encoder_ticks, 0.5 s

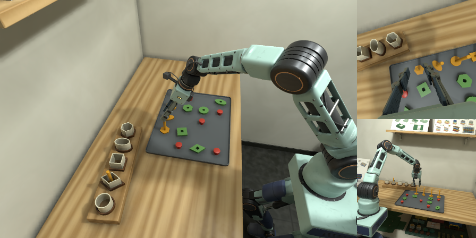R joints -5 37 -40 93 -126 -44 -61, 638 -203 945, 45 2 -89, 2 -100 -1, 46. Torso joints 302. Base. Camera 454 461 1606, 13 -69 -71, -98 -20 1
1997,2473,1598,3104,614,1552,1350,46,302,0,0,2048

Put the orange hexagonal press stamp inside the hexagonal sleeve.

2013,2493,1624,3122,647,1586,1313,26,302,0,0,2048
